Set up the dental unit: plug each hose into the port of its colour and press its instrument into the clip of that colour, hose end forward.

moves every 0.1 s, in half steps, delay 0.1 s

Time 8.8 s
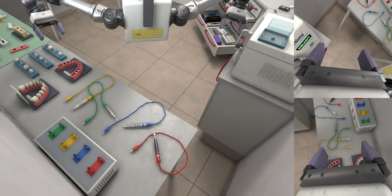C552 R386630444547567442436481426094e355625548 L617640479474575439404481518094e641631584

hold
B502500494
B507500479
B513500461
B517500449
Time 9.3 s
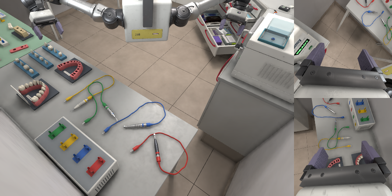C552 R383630447545567441433481428094e355625550 L615640473471575440404481522094e642631580

B517501447
B515502455
B509501473
hold
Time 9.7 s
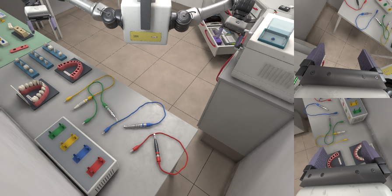C552 R371630458536566434423481439094e358625566 L604640450463575445408481535094e646631549

B500500499
B500500499
B501500496
B502501494
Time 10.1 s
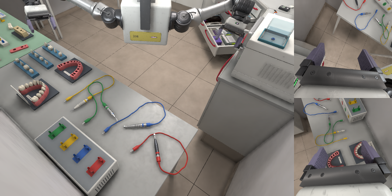C552 R370630459536567434423481439094e358625566 L603640449463575445409481536094e646631548

B503501492
B503500490
B503500489
B504501488
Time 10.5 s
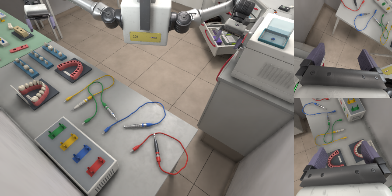C552 R368630461534567434421481441094e359625569 L601640445461575446410481538094e646631543

B505501487
B505501486
B505501485
B505501484
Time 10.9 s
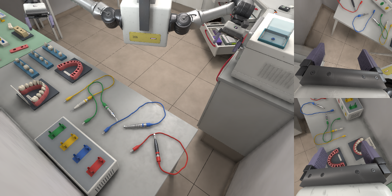C552 R365630464531566432419481444094e361625573 L597640439459575447411481542094e647631535

B505502483
B505502483
B506501482
B506501482
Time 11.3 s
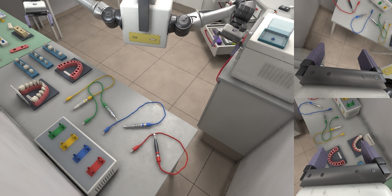C552 R362630469528566431416481448094e363625577 L593640432457575450413481546094e647631525

B506502482
B506502482
B506502482
B506502482
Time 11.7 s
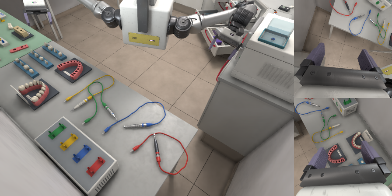C552 R360630473525566429414481452094e365625581 L588640426454575452416481550094e647631518

B506502482
B505502482
B505503483
B505502484
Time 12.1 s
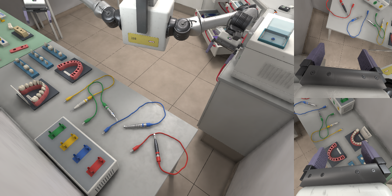C552 R357630478521566428412481457094e368625585 L583640419452575454418481555094e646631507

B505502485
B504502486
B504502487
B504501488
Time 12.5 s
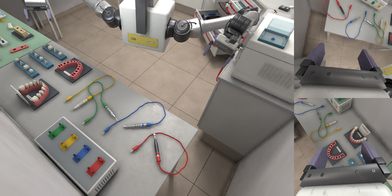C552 R355630483518566427410481461094e372625590 L578640413450575456421481558094e645631497

B503501490
B502502491
B502502493
B502501494
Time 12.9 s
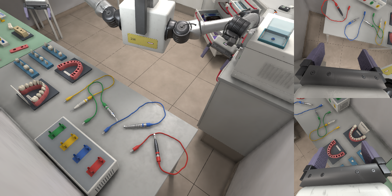C552 R354630485516567427409481464094e374625592 L575640410449575458423481561094e645631492

B502500496
B501500497
hold
hold
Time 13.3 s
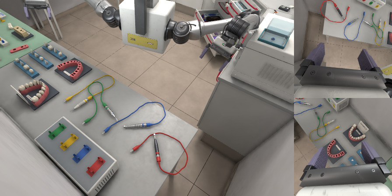C552 R354630486515566427408481464094e374625592 L574640408448575458423481561094e644631490

hold
hold
hold
hold
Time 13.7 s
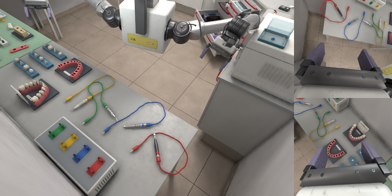C552 R354630486515567427408481464094e374625593 L574640408448575458423481561094e644631490

hold
hold
hold
hold
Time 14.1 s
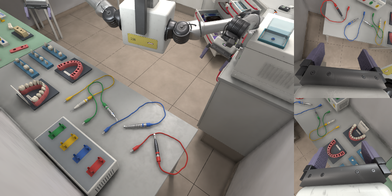C552 R354630486515567427408481464094e374625593 L574640408448575458423481561094e644631490

hold
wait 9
R500492500e500492500 L500492500e500492500
R500480500e500480500 L500480500e500480500
R500464500e500466500 L500464500e500466500
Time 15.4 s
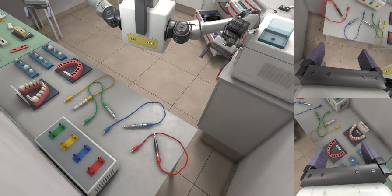C552 R354628486515567427408481464094e374623593 L574638408448575458423481561094e644629490

R500452500e498458498 L500452500e500458498
R500446500e498454498 L500446500e501454496
R500448500e500452498 L500450500e500454498
R500454500e500454500 L500456500e500456500
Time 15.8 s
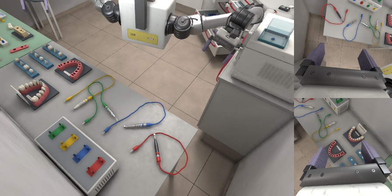C552 R354618486515567427408481464094e374614592 L574628408448575458423481561094e644620490

R500456500e500456500 L500456500e500454500
R500454500e500456500 L500454500e500454500
R500458500e500456500 L500456500e500456500
R500458500e500456500 L500458500e500456500
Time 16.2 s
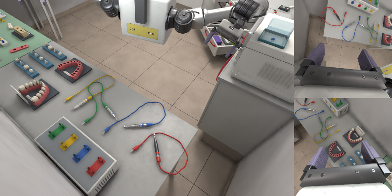C552 R354608486515567427408481464094e374605592 L574619408448575458423481561094e644611490

R500462500e502456502 L500462500e500454502
R500474500e502462502 L500474500e499460504
R500490500
R500498500 L500498500
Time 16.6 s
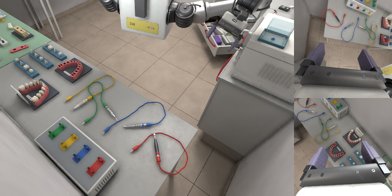C552 R354603486515566427408481464094e374597593 L574613408448575458423481561094e644603490

hold
hold
hold
B500500498
B503501489
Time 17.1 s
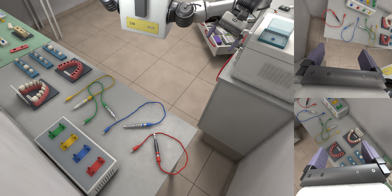C552 R354603486515567427408481464094e375598593 L574613408448575458423481561094e644604490

B507504472
B511506454
B514508441
B515509435
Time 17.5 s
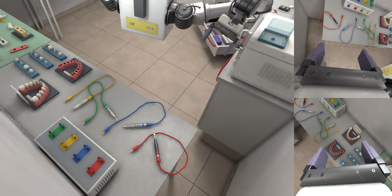C552 R352603497508566426405481473094e384598603 L564613399445575463429481568094e640604469

B514510435
B512509442
B509508455
B506505473
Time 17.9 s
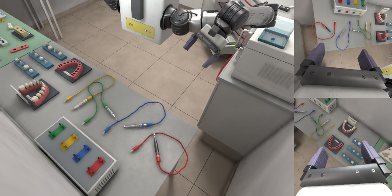C552 R350603517495566425402481490094e400598615 L542613383439575474443481580094e630604441

hold
hold
hold
hold
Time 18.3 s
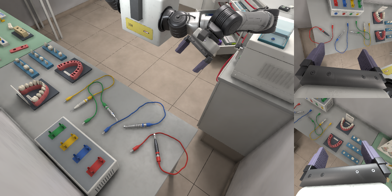C552 R351603520492566426402481493094e402598616 L538613380438575476445481581094e629604438

hold
L474524500506508513460
L449550501511516528460
L429570500514518537460
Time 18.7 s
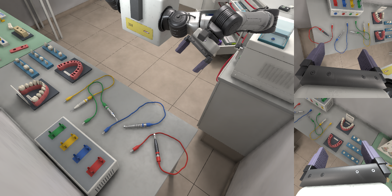C552 R351603520492567426402481493094e402598616 L535616381433571480449475583094e629607435

L423574499515514541460
L419578498519508544460
L421578497519502542461
L422580495518496538500
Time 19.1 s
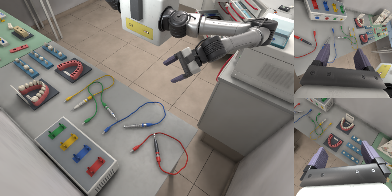C552 R351603520492567426402481493094e402598616 L519632380413550494467453582059e626615426

L422580495517492533500
L424580493515486529500
L428578494512482522500
L448558495508486512500
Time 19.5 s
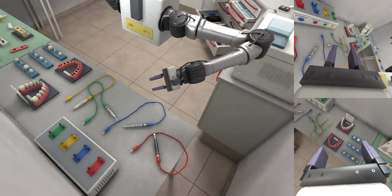C552 R351603520492567426402481493094e402598616 L502648379405529492475437573033e619622413

L470536497505490505500
L483522495502494502500
L484522497502494502500
L482522497502494502500
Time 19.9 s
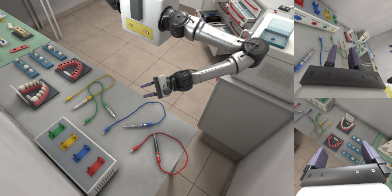C552 R351603520492567426402481493094e402598616 L496655378404525487473434570033e616625409

L482522499502494500500
L482520497502496500500
L482520497502494500500
L478520496502492500500
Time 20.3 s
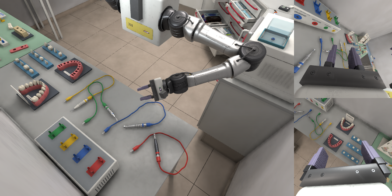C552 R351603520492567426402481493094e402598616 L492660378404524484471432568033e612628404

L478526498503492496500e481520480
Re500504502 L478528496501492496500e482534485
L480528497501492496500e482536487
L478532496501490496500e482542487
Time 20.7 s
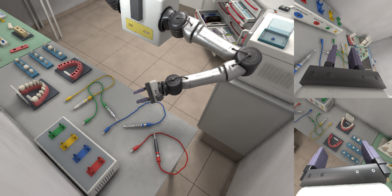C552 R351603520492567426402481493094e402598616 L488665377406525479467432565033e608632401

L474534498501490496500
L468538497499490494500
L453558492496486487500
L435580491494482477500
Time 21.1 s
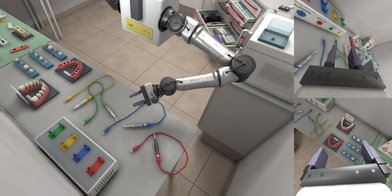C552 R351603520492567426402481493094e402598616 L482673376409529472460433563033e601643396

L426588491489480468500
L428590492484482461500
L433590490479486456500
L435588491474488451500
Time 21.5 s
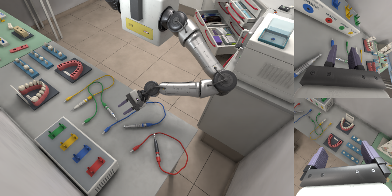C552 R351603520492567426402481493094e402598616 L469689374420544459440448561033e586655390

L439580491472490449500
L446570493472492451500
L461554493477494457500
L474536496483496471500
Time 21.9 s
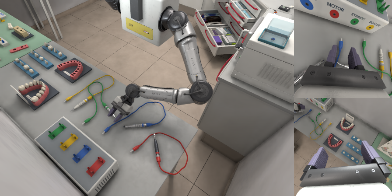C552 R351603520492567426402481493094e402598616 L455707372444560443423489563033e558667385

L489516496490498486500
L498506500497500495500
hold
hold
